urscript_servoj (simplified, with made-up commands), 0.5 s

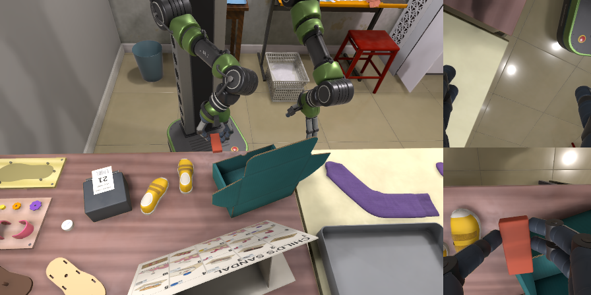R joints -16 13 74 -33 -106 -63, 515 -155 133, 1 3 -100, 26 97 4, 26, tips 0 -24 145, 12 19 146, -12 20 146. L joints -6 33 36 4 -110 6, 555 161 100, 0 0 -100, -100 0 0, 126, tips 0 75 145, 12 -74 147, -12 -74 147. Torso joints 808. Base. Camera 1022 -369 795, -55 26 -79, 38 92 4
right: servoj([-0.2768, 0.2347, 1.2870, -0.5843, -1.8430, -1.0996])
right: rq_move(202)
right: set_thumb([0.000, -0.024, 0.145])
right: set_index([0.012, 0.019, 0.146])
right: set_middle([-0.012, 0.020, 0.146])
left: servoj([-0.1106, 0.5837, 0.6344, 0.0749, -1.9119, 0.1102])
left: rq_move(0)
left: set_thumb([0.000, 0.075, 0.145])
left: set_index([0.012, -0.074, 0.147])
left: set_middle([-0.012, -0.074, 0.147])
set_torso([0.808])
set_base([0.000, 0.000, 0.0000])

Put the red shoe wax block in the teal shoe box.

right: servoj([-0.2743, 0.2424, 1.2709, -0.5832, -1.8362, -1.0980])
right: rq_move(231)
right: set_thumb([0.000, -0.011, 0.141])
right: set_index([0.012, 0.010, 0.144])
right: set_middle([-0.012, 0.011, 0.143])
left: servoj([-0.1109, 0.5977, 0.6067, 0.0747, -1.9003, 0.1096])
set_base([0.056, -0.036, 0.1446])
